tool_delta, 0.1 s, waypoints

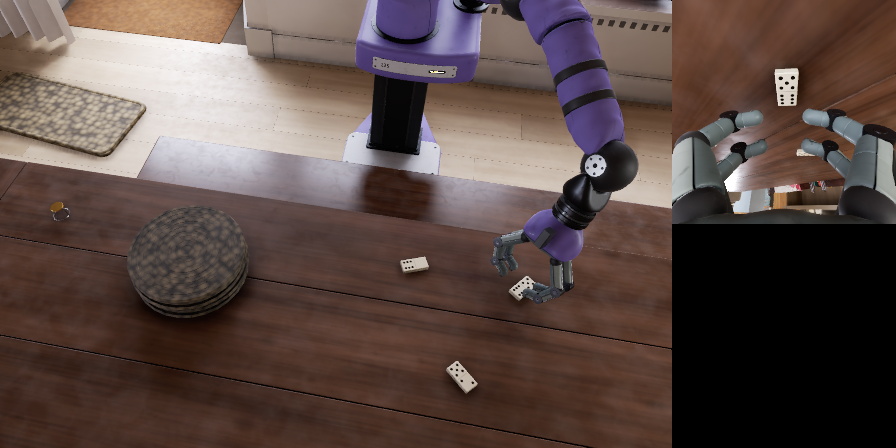R 317 814 480, -35 90 -26, 61 0 -79, 38, tips 18 -28 130, 18 27 131, -18 27 131, -18 -27 131. Camera 855, 0 80 60, 100 0 0

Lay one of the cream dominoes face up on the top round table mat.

R504504505499500499500t500500500i500500500m500500500r500500500
